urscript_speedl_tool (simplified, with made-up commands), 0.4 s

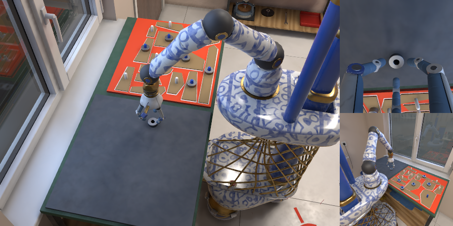R -72 1171 916, 0 100 0, -69 0 72, 55, tips 0 -35 146, 30 18 147, -31 18 146. Base. Camera 1233, 0 78 62, 100 0 0

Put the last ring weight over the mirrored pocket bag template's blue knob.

speedl(in_tool([0.000, -0.002, 0.073, 0.00, 0.00, 0.00]), a=5)
rq_move(179)
set_thumb([0.000, 0.012, 0.000])
set_index([-0.013, -0.009, 0.000])
set_middle([0.011, -0.006, 0.000])
set_base([0.000, 0.000, 0.000])
